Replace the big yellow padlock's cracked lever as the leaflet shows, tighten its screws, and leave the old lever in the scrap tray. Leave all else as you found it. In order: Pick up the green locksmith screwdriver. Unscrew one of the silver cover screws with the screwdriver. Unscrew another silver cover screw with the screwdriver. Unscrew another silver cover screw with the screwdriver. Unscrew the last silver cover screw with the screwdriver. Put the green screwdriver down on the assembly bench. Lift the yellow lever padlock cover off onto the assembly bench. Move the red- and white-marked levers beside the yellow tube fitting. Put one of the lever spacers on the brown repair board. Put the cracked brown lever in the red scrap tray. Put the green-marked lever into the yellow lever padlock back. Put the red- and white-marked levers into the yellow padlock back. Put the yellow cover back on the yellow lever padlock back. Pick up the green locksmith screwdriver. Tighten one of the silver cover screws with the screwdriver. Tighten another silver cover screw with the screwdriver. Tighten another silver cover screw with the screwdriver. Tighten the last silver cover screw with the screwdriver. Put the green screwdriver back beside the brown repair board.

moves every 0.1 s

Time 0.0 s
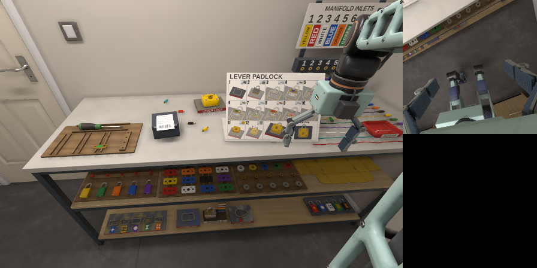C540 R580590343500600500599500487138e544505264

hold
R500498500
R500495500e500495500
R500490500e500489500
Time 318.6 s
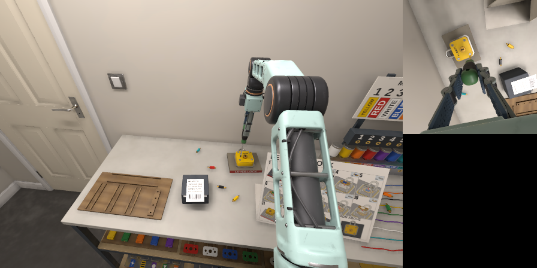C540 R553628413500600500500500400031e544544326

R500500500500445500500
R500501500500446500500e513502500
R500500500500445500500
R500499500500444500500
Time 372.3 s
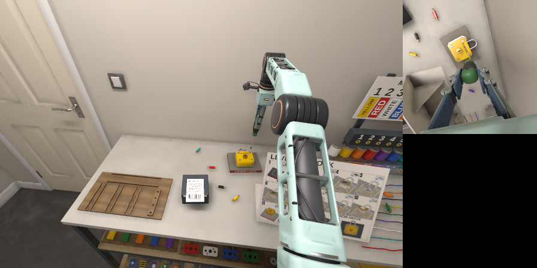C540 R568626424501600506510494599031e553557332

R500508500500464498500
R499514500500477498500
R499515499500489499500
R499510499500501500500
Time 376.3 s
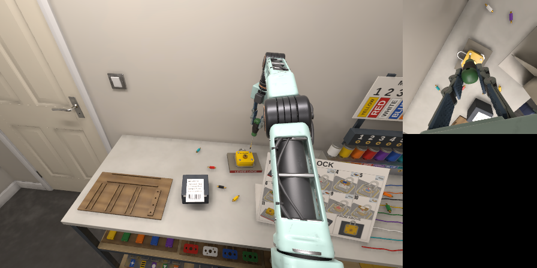C540 R568626423501600505575503434031e548558334

R500500499500444496500
R499499499500445497500
R500500500499445497500
R501500500499445496500
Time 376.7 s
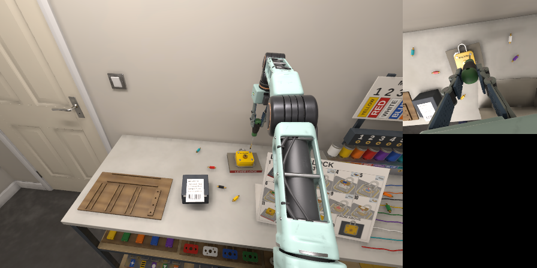C540 R568626423501600506599498512031e550557333

R500500500500445496500
R499500500500445497500
R500500500500444497500
R501500500500445496500
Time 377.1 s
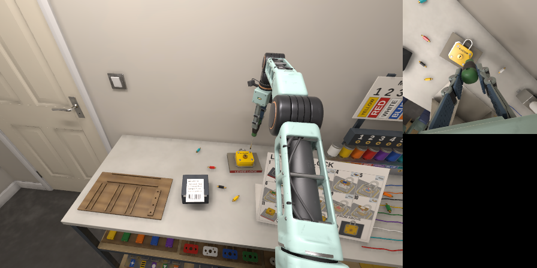C540 R568626423501600506566495575031e552557333

R500499500500445496500
R499499500500445497500
R500500500499446497500
R500500500500448497500
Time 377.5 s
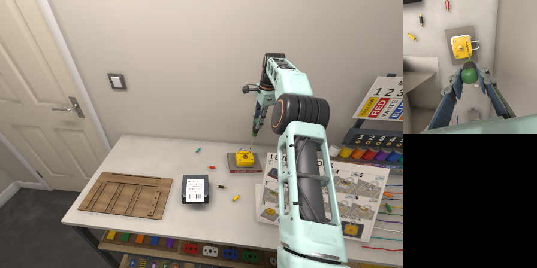C540 R568626423501600506488494599031e554557332

R500500500500468498500
R500500500500488499500
R500500500
hold
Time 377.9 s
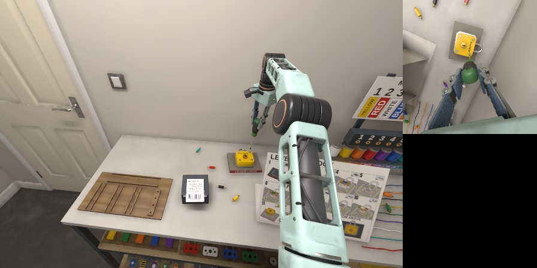C540 R568627423501600506451495587031e554557332

R500501500500499500500
R500507500500492499500
R501514500500486499500
R501514500500490499500e499500500
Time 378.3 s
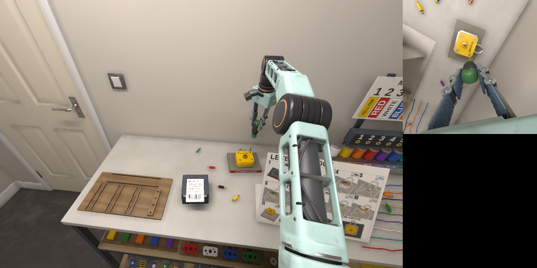C540 R568630423501600506441496581031e555557332

R501511500500500500500e497500499
R500505500501522502500
R501502500501543503500
R500502500500551503500
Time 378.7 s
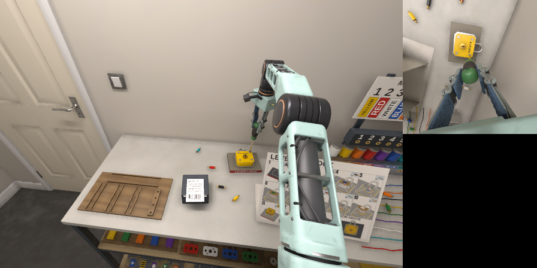C540 R569632423501600507468494594031e553556332

R499502501500554503500
R499502500500555503500
R500502500500554503500
R500502501500554503500
